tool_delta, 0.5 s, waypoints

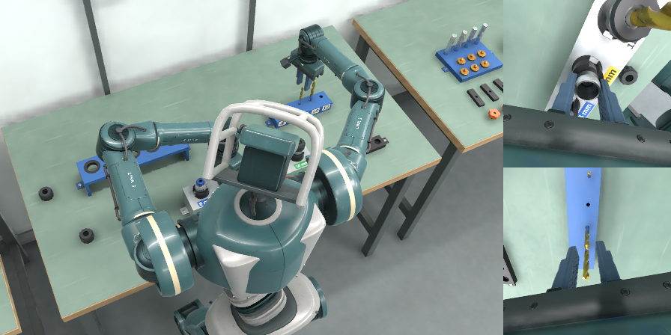R 252 1368 1286, 2 100 0, -66 1 75, 25. L 3 1384 925, 0 100 0, 66 0 -75, 30. Base. Camera 2307, 5 82 57, 100 -6 0

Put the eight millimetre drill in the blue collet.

R501501525500501500475 L501499507501500500492 B500500500
